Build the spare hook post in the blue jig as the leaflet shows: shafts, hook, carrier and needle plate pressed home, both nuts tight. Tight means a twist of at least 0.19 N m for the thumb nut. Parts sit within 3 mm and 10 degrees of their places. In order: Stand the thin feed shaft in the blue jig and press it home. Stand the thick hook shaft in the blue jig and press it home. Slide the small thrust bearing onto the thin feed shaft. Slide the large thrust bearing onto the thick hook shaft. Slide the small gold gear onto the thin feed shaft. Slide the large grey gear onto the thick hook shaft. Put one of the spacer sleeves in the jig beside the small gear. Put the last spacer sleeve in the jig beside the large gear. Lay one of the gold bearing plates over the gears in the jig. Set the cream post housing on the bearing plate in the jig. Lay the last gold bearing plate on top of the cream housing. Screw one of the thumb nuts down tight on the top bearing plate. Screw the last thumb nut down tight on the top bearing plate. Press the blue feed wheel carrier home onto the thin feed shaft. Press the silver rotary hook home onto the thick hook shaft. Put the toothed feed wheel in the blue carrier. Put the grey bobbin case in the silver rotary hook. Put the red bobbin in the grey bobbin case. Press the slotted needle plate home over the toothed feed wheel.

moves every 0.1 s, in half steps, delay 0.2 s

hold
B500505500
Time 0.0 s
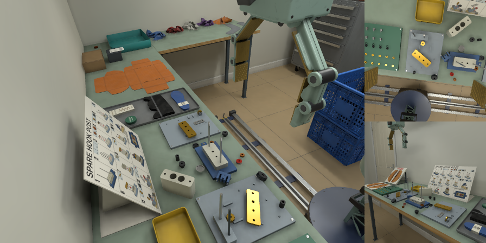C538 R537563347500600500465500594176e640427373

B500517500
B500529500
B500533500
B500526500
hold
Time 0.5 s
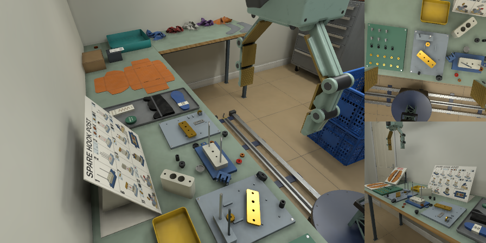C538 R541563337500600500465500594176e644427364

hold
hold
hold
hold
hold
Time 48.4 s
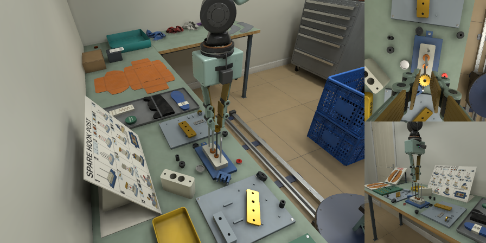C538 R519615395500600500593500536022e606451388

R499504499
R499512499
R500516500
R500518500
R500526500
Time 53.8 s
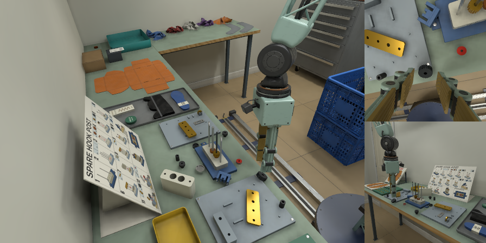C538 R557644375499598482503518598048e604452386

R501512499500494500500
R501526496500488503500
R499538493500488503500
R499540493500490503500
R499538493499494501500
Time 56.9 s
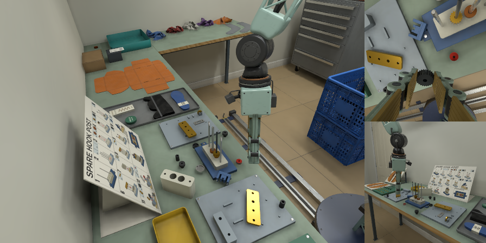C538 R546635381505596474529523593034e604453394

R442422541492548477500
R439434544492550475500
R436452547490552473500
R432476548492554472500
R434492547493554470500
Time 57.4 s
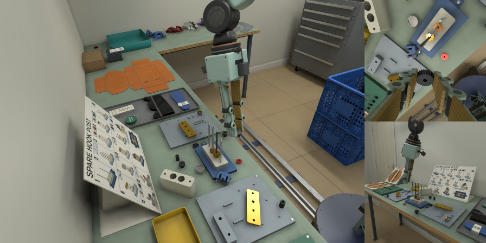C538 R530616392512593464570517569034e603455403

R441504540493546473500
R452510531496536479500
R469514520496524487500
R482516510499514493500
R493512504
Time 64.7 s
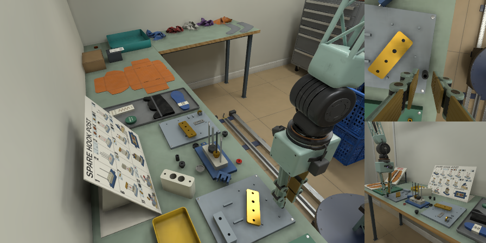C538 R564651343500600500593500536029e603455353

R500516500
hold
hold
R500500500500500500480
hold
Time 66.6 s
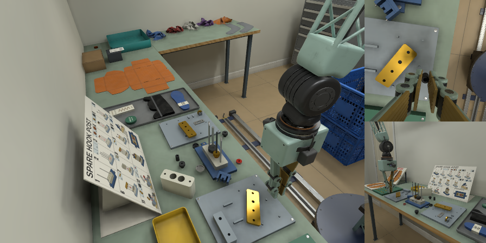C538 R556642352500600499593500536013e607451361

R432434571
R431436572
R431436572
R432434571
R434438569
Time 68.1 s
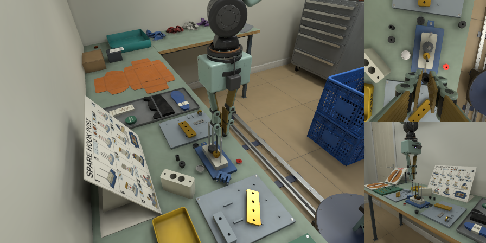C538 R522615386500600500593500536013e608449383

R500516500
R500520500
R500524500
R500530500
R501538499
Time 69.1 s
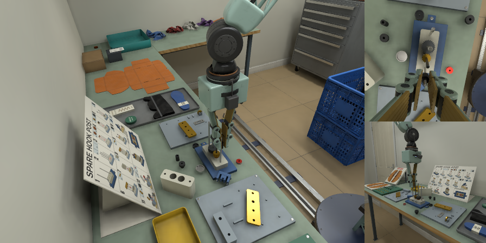C538 R522633386501600499593499536013e597458383

R500556500
R500548500
R500538500
R500526500
R500516500
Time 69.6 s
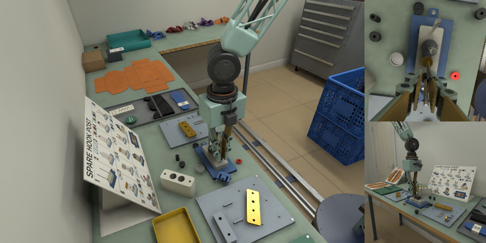C538 R522646386501600499593500536013e590465384

R500506500
hold
hold
R500500500499500501510
R500502500499500501508
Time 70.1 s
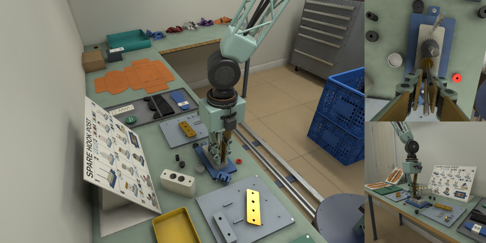C538 R522648386501600499593500536013e589467384

R500500500500500500500
hold
hold
hold
hold
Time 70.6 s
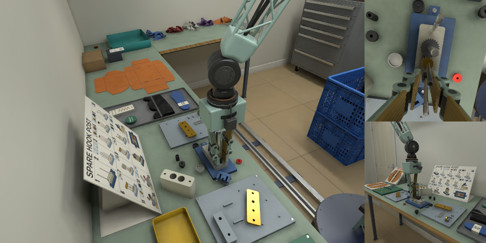C538 R522648386500600499593500536021e589467384

R500486500
R500470500
R500444500
R500424500
R500410500
R500408500
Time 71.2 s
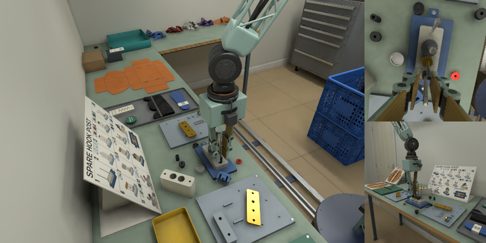C538 R522640386500600499593500536021e595460384

R500410500
R494412503500500497508
R462436513
R429470525
R412518531
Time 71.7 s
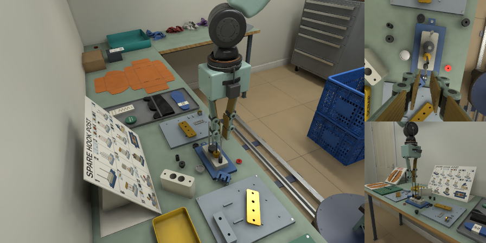C538 R521616387500600499593500536023e606450384

R414550530500500500500
R417574530
R419582530501500504500
R424584528
R426582525
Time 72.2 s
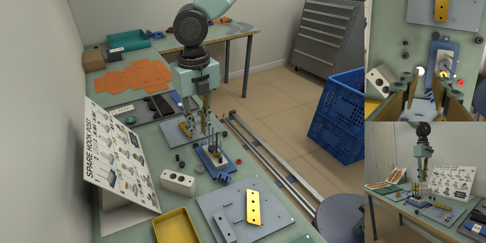C538 R500624394502600499593498536029e588468388

R434574524
R445560518
R462542513
R477528508
R489514506
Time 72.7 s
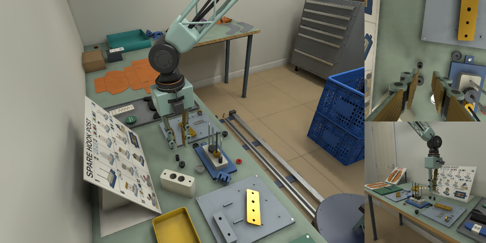C538 R483642400502600499593498536029e574486392

hold
hold
R500500500501500501500
hold
hold
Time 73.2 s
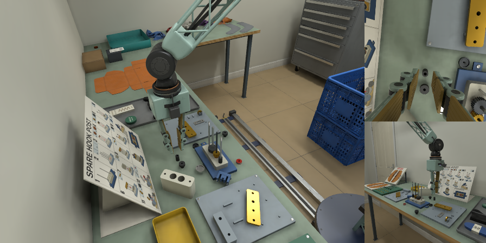C538 R481645401500600500593500536029e574487392

R500512500
R500524500
R500536497
R500538497
R500538500
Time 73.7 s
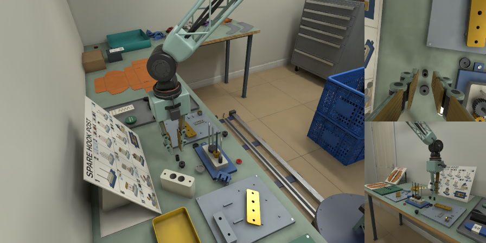C538 R481648401500600500593500536029e572490392

R500536500
R500526500
R500514500
R500506500
R500502500
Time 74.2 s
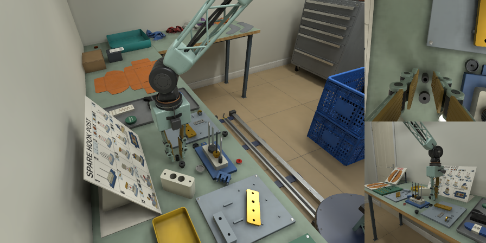C538 R481657400500600500593500536029e569495392

hold
R500500500500500500480
hold
hold
hold
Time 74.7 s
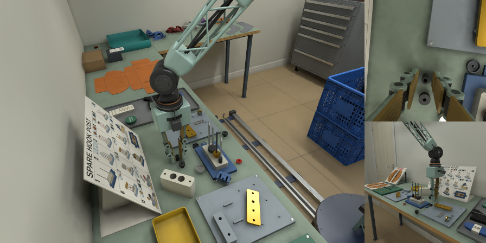C538 R481657400500600500593500536023e569495392

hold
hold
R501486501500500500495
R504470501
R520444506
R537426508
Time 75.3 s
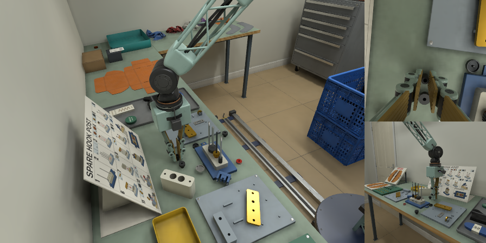C538 R482654400500600500593500536014e570493392

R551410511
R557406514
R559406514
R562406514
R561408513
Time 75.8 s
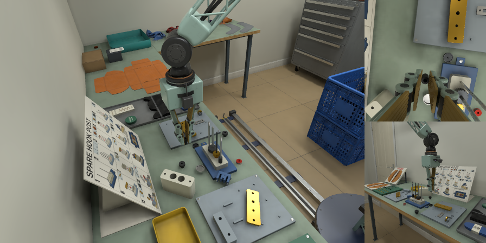C538 R494632404498600500593502536015e585472393

R561414513
R562436514
R562466514
R548494511
R530508507
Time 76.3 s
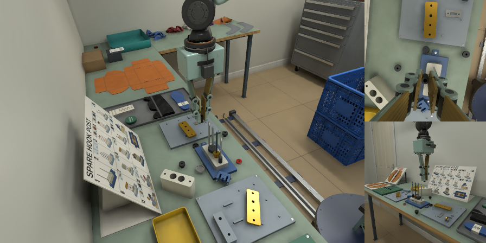C538 R510614407498600500593502536014e602454394

hold
hold
R500500500
hold
hold
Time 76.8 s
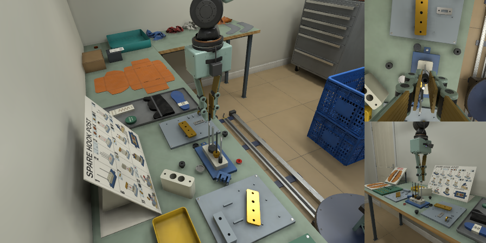C538 R514615408500600500593500536014e603454395

hold
R500506500
R499512499
R499516499499500499500
R500516500
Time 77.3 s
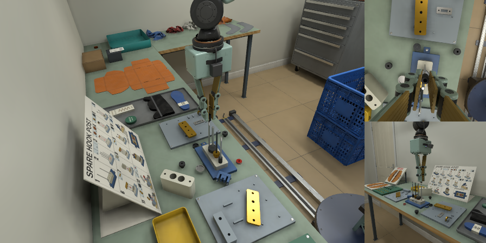C538 R514616408500600500593500536014e602454395

R500520500
R500526500
R500532500
R500538500
R500546500
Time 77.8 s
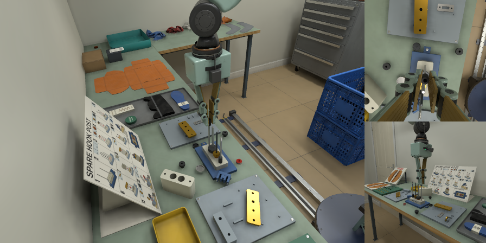C538 R514622408501600499593499536014e599458396

R500554500
R501558501
R500558500
R501558499
R500556500
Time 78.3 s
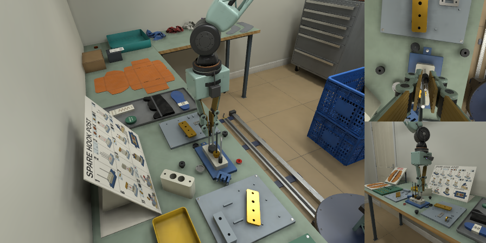C538 R514636408501600499593499536014e592465397

R501546501
R500538500500500503500
R500526500
R500516500
hold
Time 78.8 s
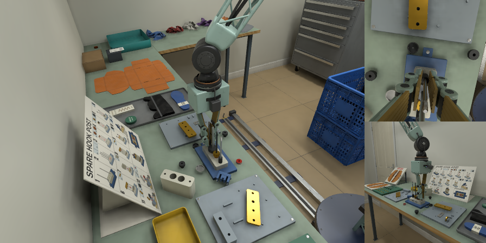C538 R514648408500600499593500536014e587471397

R500502500
hold
hold
R500502500500500500510
R500502500500500500507
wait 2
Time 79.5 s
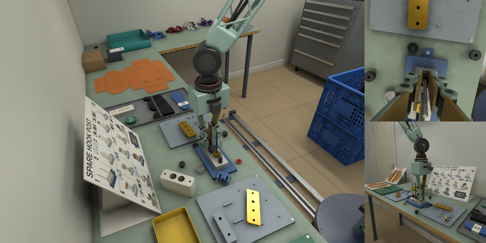C538 R514648408500600499593500536014e586471398

hold
hold
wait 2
R500484500
R500466500
R500438500
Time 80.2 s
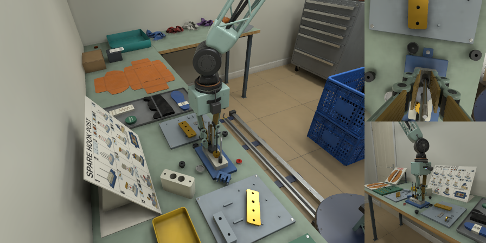C538 R514648408500600499593500536021e587471398

R500422500
R500406500
R500404500499500499533
R494406506
R489418517500498497500
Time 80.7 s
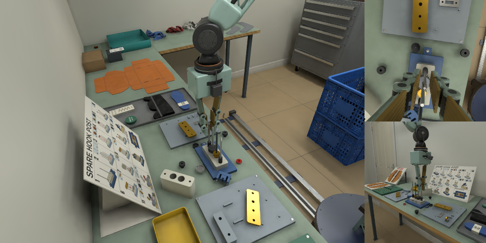C538 R514627408499600499593501536021e597459396

R473466544501496499500
R455518571501496499500
R446562582499496499500
R448576578500494500500
R451580575501494501500
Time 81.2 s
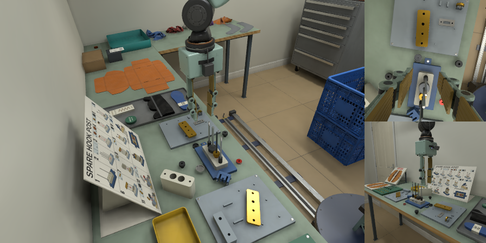C538 R506622421501600499592499539054e595463403

R451580572503494503500
R456574566
R466560554503496506500
R476542538
R484526524
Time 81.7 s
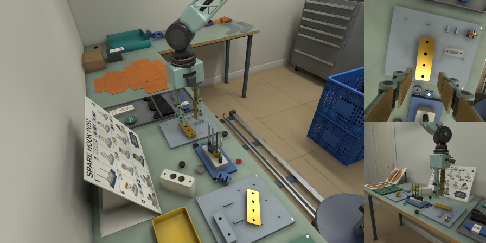C538 R494640438502600499590499543054e582482414

R492514511503500503500
hold
R500500500
hold
R500502500
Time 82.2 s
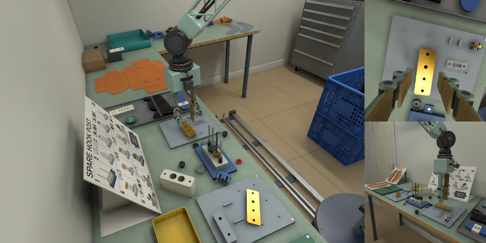C538 R492644441500600500590500544054e580485416

R500510500
R500518500
R499530499
R499534499
R500536500
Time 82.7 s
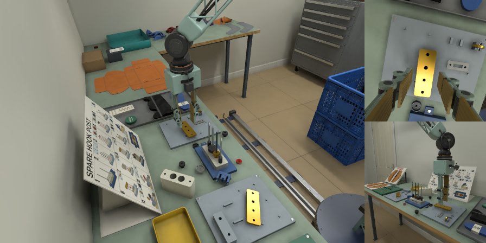C538 R492647441500600500590500544054e579486416

R500530500
R500518500
R500510500
R501506499
hold
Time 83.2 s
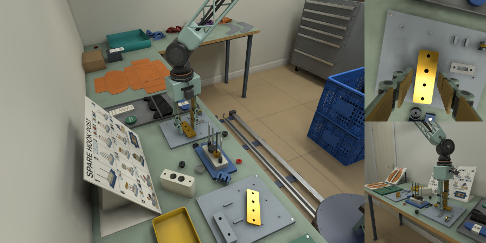C538 R492654441500600500590500544054e577490417

hold
R500500500500500500479
hold
hold
hold
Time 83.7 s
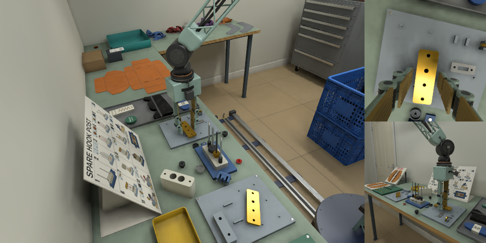C538 R492654441500600500590500543049e576490417

hold
hold
R500500500500500500493
R500500500500500500504
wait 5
R500490500
R501478499
R507460490
R513444479
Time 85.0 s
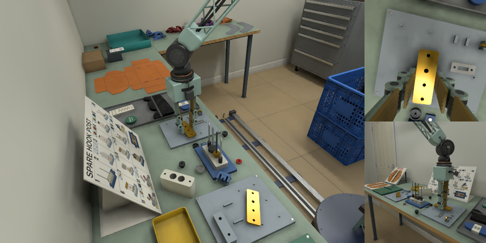C538 R492653441500600500590500543039e577489416

R520424466500502500500
R524412456
R528408452500502497500
R530410453499504496500
R528408452
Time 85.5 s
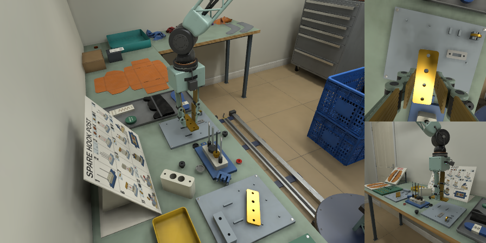C538 R497636433498600501590501543039e587473409

R531412449497502497500
R538436436500504497500
R547464422500504497500
R548486412500504497500
R551494415497504497500
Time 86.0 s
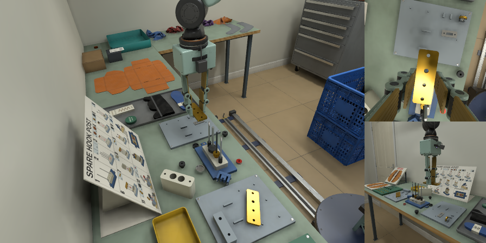C538 R506616418499600501592501539039e599458399

R545500426497504497500
R537502441497504497500
R524506459
R513508476
R506506492
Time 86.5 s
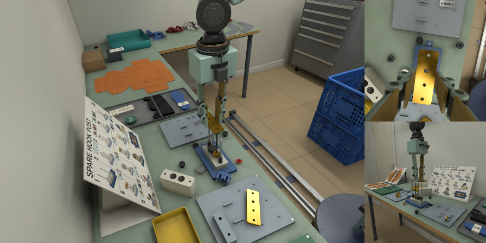C538 R517615399499600501593501536039e605451389

hold
hold
hold
R500504500
R500510500
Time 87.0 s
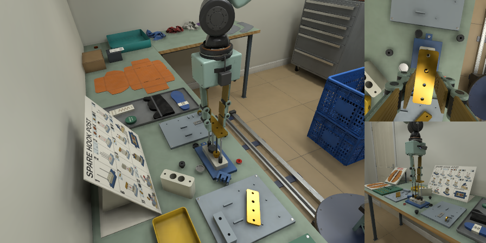C538 R518617397500600500593500536039e605452389

R499514499
R500514500
R500518500
R500524500499502501500
R500528500
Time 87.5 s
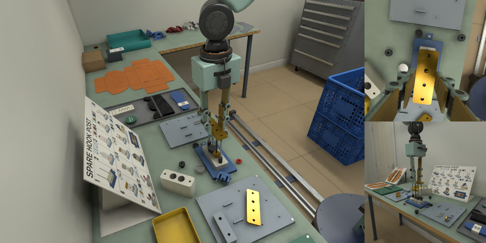C538 R518620397500600500593500536039e602454389

R500534500
R500546500
R500560500
R500560500
R500556500
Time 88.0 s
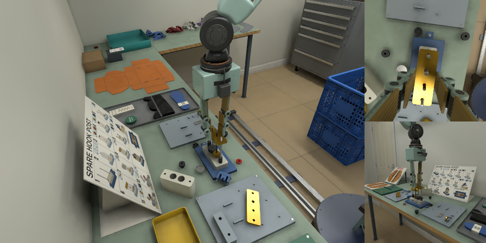C538 R518629397500600500593500536039e597459389

R500546500
R500536500
R500524500
R500512500
R501504499
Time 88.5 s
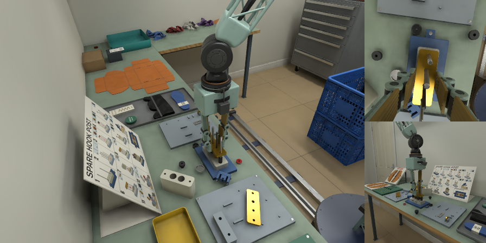C538 R518643397500600500594500535040e591465390

hold
hold
hold
R500504500499500499510
R500504500499500499507
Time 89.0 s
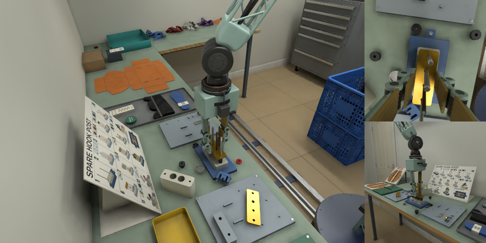C538 R518643397499600501594501535039e591465390

hold
hold
hold
hold
R500490500
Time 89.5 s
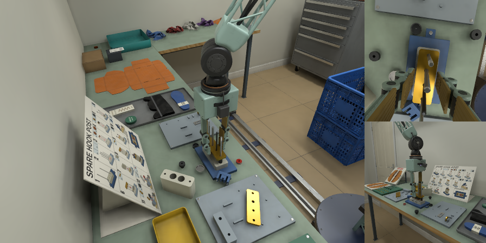C538 R518644397500600500593500535047e590466390

R500478500500500500508
R500456500500498500500
R497436497
R494412494500496500500
R490402490500494500500
